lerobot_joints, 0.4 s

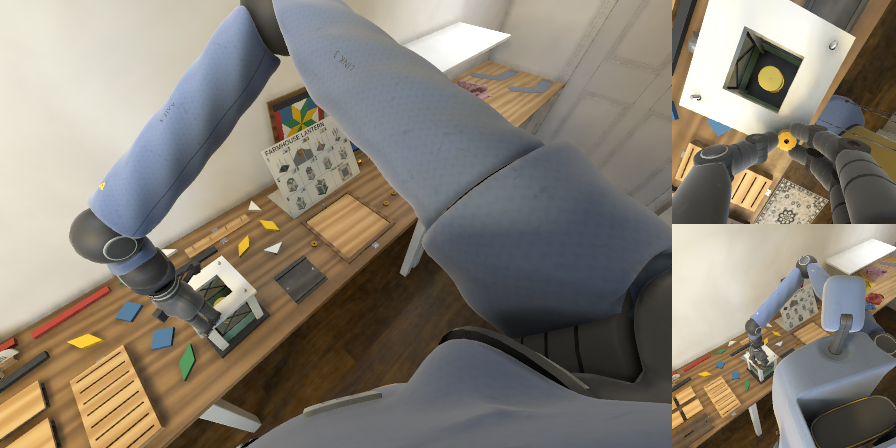R joints 101 -4 -119 115 -59 -2 -20, 502 175 208, 0 0 -100, -70 -71 0, 12, tips 0 -18 176, 15 16 177, -15 17 177. Torso joints 893. Base. Camera 128 -32 904, 58 -26 -77, -40 -91 0
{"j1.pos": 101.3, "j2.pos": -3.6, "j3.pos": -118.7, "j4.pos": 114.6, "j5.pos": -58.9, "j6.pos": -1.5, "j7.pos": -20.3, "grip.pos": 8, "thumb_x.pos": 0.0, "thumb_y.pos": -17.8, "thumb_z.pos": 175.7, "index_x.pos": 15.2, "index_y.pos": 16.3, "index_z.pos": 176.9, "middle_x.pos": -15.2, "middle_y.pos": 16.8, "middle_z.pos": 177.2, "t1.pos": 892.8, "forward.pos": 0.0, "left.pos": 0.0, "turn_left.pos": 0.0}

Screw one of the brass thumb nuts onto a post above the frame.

{"j1.pos": 97.8, "j2.pos": -1.8, "j3.pos": -115.3, "j4.pos": 114.3, "j5.pos": -64.0, "j6.pos": -3.2, "j7.pos": 23.9, "grip.pos": 0, "thumb_x.pos": 0.0, "thumb_y.pos": -4.0, "thumb_z.pos": 169.7, "index_x.pos": 15.2, "index_y.pos": 6.7, "index_z.pos": 173.4, "middle_x.pos": -15.2, "middle_y.pos": 6.3, "middle_z.pos": 173.2, "t1.pos": 894.2, "forward.pos": 0.1, "left.pos": 0.0, "turn_left.pos": 0.0}
